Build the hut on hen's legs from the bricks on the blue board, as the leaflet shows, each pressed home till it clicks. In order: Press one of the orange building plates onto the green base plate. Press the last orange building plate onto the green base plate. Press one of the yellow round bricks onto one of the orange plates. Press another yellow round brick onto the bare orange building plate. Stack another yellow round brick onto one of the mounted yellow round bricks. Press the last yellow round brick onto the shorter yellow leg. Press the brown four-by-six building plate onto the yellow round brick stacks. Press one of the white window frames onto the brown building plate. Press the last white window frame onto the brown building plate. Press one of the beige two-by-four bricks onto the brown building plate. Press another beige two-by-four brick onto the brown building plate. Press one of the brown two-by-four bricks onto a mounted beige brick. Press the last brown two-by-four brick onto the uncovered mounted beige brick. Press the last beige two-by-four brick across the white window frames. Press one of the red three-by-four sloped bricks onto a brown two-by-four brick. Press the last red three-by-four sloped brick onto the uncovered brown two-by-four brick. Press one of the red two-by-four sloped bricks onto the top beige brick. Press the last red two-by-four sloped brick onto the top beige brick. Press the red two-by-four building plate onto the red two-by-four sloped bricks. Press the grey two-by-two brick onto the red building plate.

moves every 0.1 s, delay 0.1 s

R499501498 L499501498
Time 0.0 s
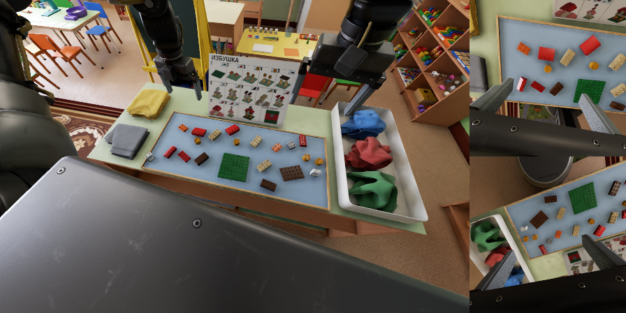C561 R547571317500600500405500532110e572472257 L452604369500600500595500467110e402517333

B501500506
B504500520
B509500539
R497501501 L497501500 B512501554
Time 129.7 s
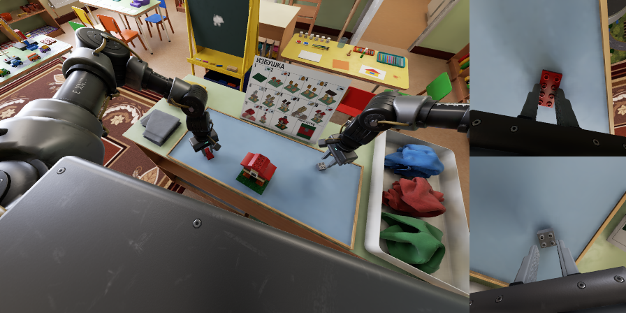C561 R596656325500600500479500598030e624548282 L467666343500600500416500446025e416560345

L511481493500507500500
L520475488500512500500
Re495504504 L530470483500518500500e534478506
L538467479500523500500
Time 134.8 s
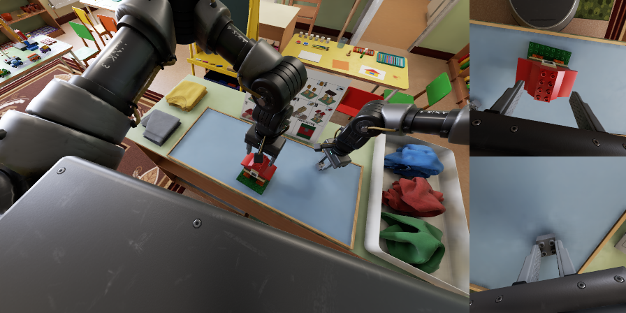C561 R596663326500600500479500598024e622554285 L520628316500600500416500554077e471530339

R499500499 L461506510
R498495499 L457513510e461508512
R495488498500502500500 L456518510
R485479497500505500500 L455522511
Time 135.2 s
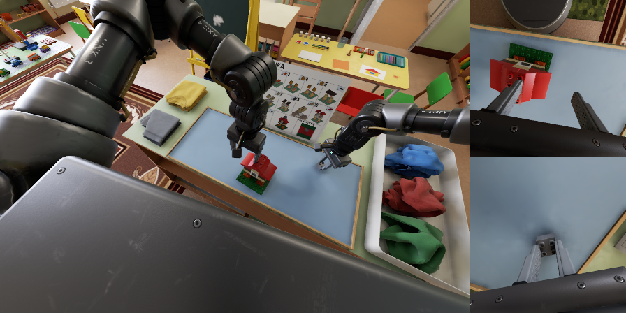C561 R596662325500600500479500598024e622553284 L505630320500600500416500554083e457531343

R473473496500508500500 L456524510
R459469495500512500500 L458524510
R449466494500516500500 L461522509
R445465494499517500500 L471514506
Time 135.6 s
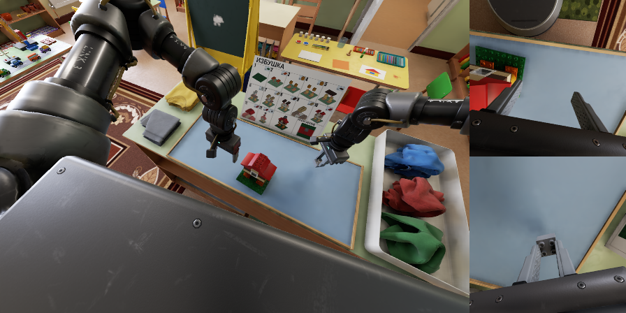C561 R585651325500600500490500600024e620547285 L487639325500600500416500554083e439538347

R443464493499518500500 L481507503e482505500
R444465493500518500500 L492503501e492501500
R446466493500518500500
R444468493500518500500
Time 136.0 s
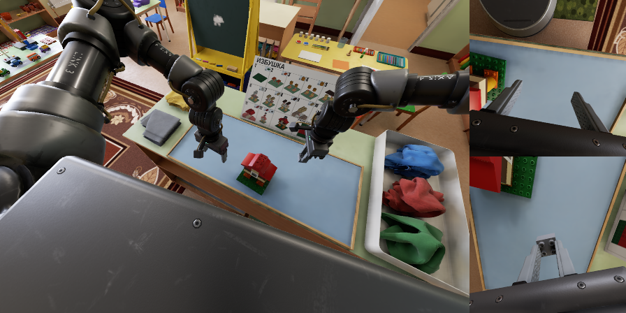C561 R563636322500600500516500599024e609539292 L478643327500600500416500554083e431541347

R444472494500517500500e456483516
R443478494500518500500e451479514
R445484494500518500500e454482511
R455494494500514500500
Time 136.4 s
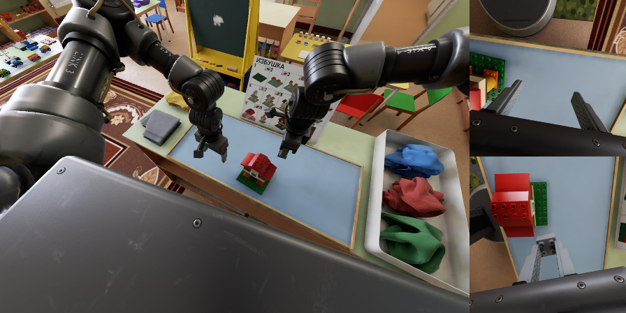C561 R539624320500600500540500591024e590530298 L478643327500600500416500554083e431541347

R466502495500511501500
R481506497500507501500
R492507498
hold
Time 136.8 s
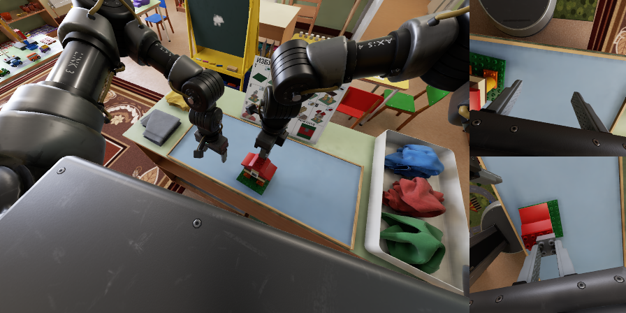C561 R525623319500600500555500583024e578529301 L478643327500600500416500554083e431541347

R499502498 L499500498
hold
hold
R500505498
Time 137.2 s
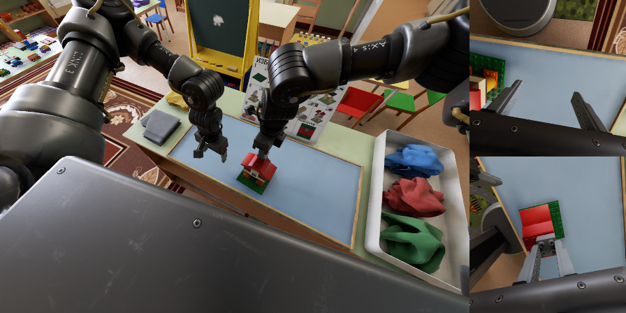C561 R524624318500600500555500583024e577530302 L478643327500600500416500554083e431541347

R500508498
R500509498
R500506499
R499503499500499500500
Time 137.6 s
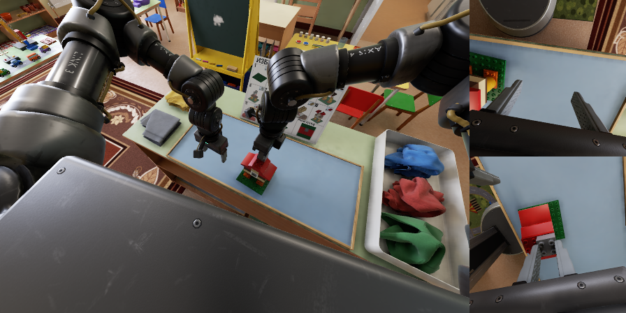C561 R524627318500600500555500583024e577532302 L478643327500600500416500554083e431541347

R499501500500498500500
R500501499500501500500
R501501498500504500500
R499501497
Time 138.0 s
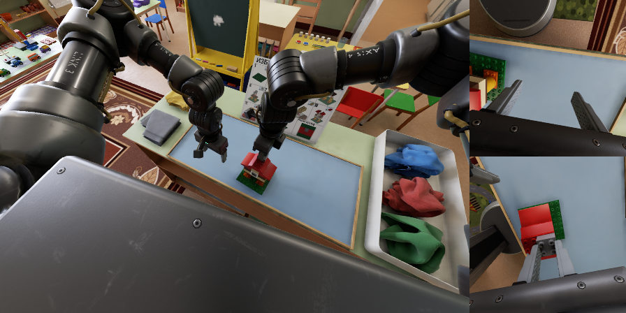C561 R524627318500600500555500584024e577532302 L478643327500600500416500554083e431541347

R497502497500499500500
R497504498
R499506499
R499508499
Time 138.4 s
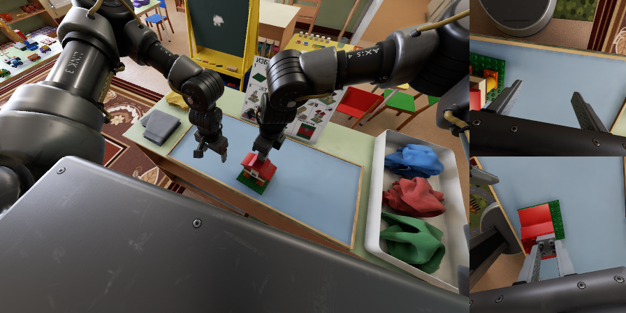C561 R524627318500600500556500583024e577532302 L478643327500600500416500554083e431541347

R500509499500500500500
hold
hold
R500505499
R500503499
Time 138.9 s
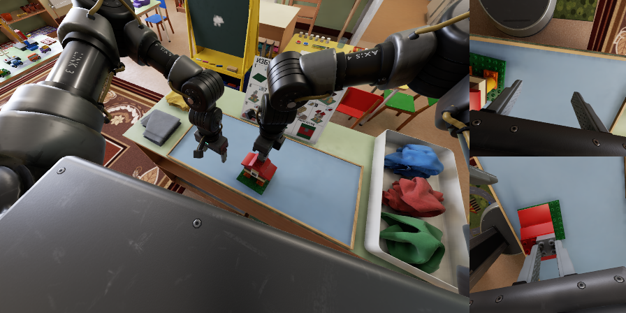C561 R524628319500600500556500583024e577533303 L478643327500600500416500554083e431541347

R500502499
R499502499500500500512
R499501499
hold
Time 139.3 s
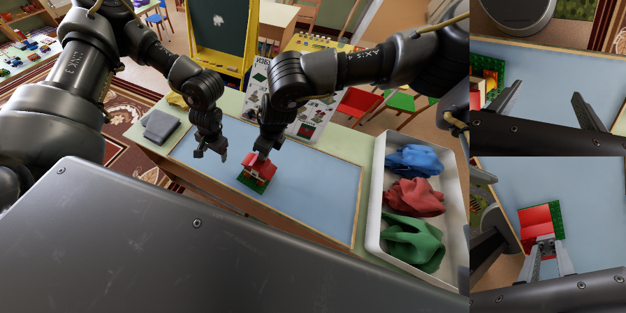C561 R524628318500600500556500583030e577533302 L478643327500600500416500554083e431541347

R500498499
R500496498500500500540
R500492498500500500540
R502489497500500500532
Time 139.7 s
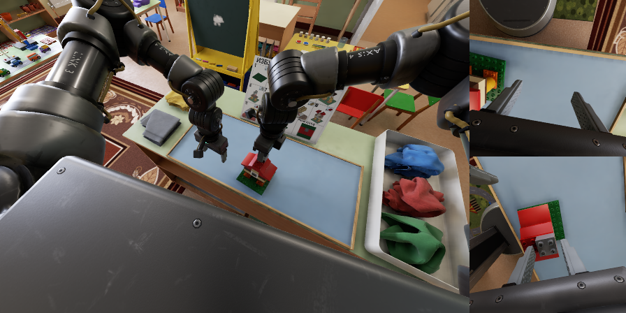C561 R525627318500600500556500583050e578532302 L478643327500600500416500554083e431541347

R510488493
R520488489
R531490484
R538491480
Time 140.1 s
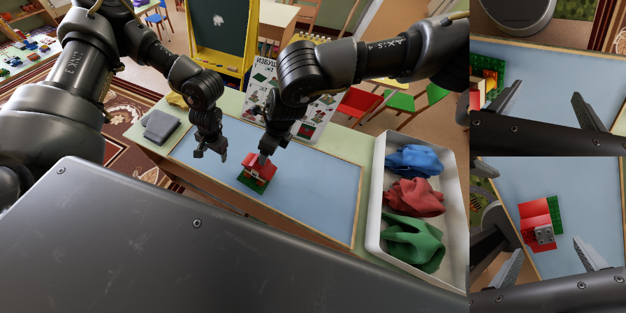C561 R529622316500600500556500583082e583529300 L478643327500600500416500554083e431541347

R542492477
R541493477
R540494478
R536496480e535496479
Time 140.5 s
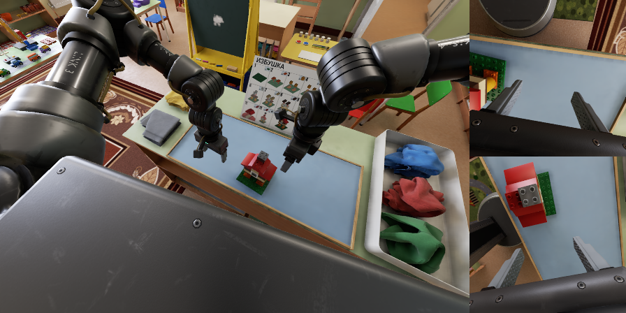C561 R546618308500600500556500583082e600526293 L478643327500600500416500554083e431541347

R526498485
R516499490
R507500495
hold
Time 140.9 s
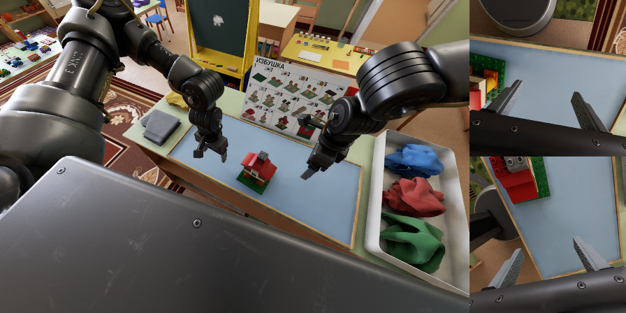C561 R558617302499600500556500583082e611523286 L478643327500600500416500554083e431541347

hold
hold
hold
hold
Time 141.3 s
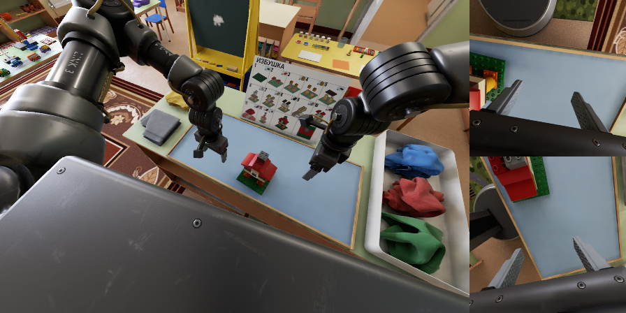C561 R558617301500600500556500583082e612523285 L478643327500600500416500554083e431541347

hold
hold
hold
hold
